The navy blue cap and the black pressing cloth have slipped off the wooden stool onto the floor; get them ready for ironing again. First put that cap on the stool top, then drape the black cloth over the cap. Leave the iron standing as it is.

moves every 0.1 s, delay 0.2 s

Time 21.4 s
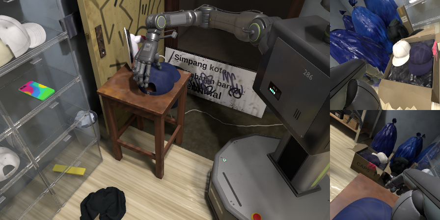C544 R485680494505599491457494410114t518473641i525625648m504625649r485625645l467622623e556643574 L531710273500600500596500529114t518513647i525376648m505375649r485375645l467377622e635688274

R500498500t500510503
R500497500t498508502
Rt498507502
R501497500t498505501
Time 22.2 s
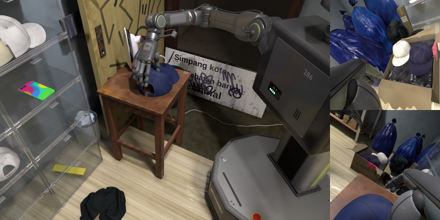C544 R485680494505599491457494410114t518491647i525625648m504625649r485625645l467622623e555642574 L531710273500600500596500529114t518513647i525376648m505375649r485375645l467377622e635688274

Rt500501500
hold
hold
R501499499t501500500
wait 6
R501498500
R501496500
R501493500
R501491500
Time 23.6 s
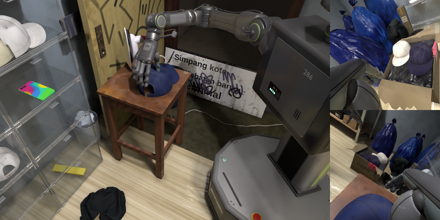C544 R485679493505599491457494410114t518491647i525625648m504625649r485625645l467622623e555642574 L531710273500600500596500529114t518513647i525376648m505375649r485375645l467377622e635688274

R501489500
R501487500
R501484500t500501500
R501481500
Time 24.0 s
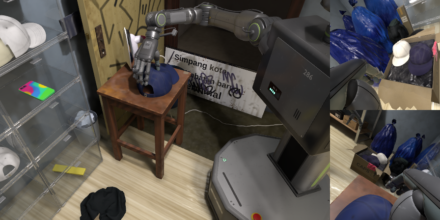C544 R485677493505599491457494410114t519491647i525625648m504625649r485625645l467622623e555640575 L531710273500600500596500529114t518513647i525376648m505375649r485375645l467377622e635688274

R501477500
R501476500
R501481500
Rt499497500
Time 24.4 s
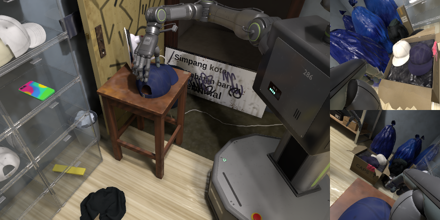C544 R485672493505599491457494410114t519491647i525625648m504625649r485625645l467622623e554634576 L531710273500600500596500529114t518513647i525376648m505375649r485375645l467377622e635688274

Rt499496500
hold
hold
hold
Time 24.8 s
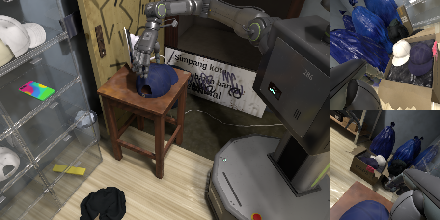C544 R485667493505599491457494410114t518489647i525625648m504625649r485625645l467622623e554630576 L531710273500600500596500529114t518513647i525376648m505375649r485375645l467377622e635688274

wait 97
R502488500498497500500 L501498500
R505478498496495500500 L501497500
R511476485490498501500 L501495500
R516484470486503503500t500506501i500495501m500498500r500498500l500498501 L501494500
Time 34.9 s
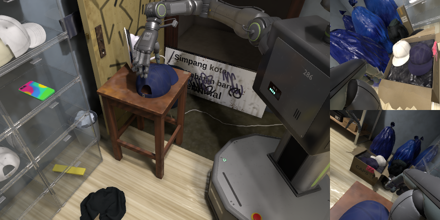C544 R485667493506599490458493410114t518487647i525625648m504625649r485625645l467622623e554630576 L531710273500600500596500529114t518513647i525376648m505375649r485375645l467377622e635688274

R519500455483509504500t500509501i500492501m500495500r500494500l500495502 L501492500
R518512447483513505500t500511501i500490501m500491500r500491500l500493503 L500491500
R514520447485515506500t500511500i500490500m500490500r500490500l500494503 L500490499
R510522449487515506500t500510500i500490500m500489500r500490500l499496502 L500491499
